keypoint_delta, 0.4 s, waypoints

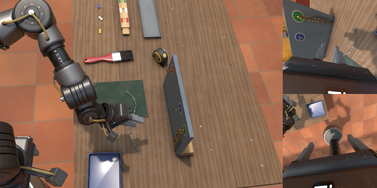R -178 608 106, 0 100 0, 4 0 -100, 110. L 65 905 365, 76 64 9, -64 77 -7, 30. Base. Camera 1863, 8 88 47, 100 -9 0

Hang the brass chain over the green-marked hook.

R500501500 L498498500500500500500500500 B500500500
